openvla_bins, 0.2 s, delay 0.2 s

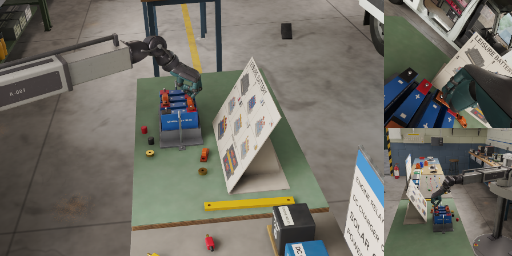R -7 -121 1683, 4 84 53, 99 -9 5, 0, tips 16 49 116, 23 56 122, 5 56 121, -8 30 73, -17 31 64. Base. Camera 949, -5 -84 -54

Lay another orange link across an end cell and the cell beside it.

126 130 130 128 128 128 24 128 128 128 128 128 128 128 128 129 128 128 127 128 128 128 128 128 128
